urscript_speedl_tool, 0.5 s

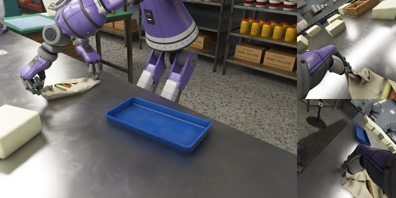R -224 442 1065, 0 100 -1, 68 -1 -73, 0, tips 16 40 125, 23 48 125, 8 47 125, -10 43 55. L -394 417 882, 1 98 20, 88 -10 46, 0, tips 16 -40 125, 23 -45 124, 6 -50 127, -10 -43 56. Base. Camera 466, 0 46 89, 100 0 0

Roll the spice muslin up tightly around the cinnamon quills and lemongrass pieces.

speedl(in_tool([-0.001, 0.000, 0.002, 0.00, 0.00, 0.00]), a=5) # right
rq_move(255) # right
set_thumb([-0.003, -0.019, 0.006]) # right
set_index([0.004, 0.013, 0.005]) # right
set_middle([0.003, 0.014, 0.005]) # right
set_ring([0.000, -0.001, 0.003]) # right
speedl(in_tool([-0.001, -0.002, 0.002, 0.02, 0.01, 0.00]), a=5) # left
rq_move(255) # left
set_thumb([0.000, 0.000, 0.000]) # left
set_index([0.000, 0.000, 0.000]) # left
set_middle([0.000, 0.000, 0.000]) # left
set_ring([0.000, 0.000, 0.000]) # left
set_base([0.000, 0.000, 0.000])
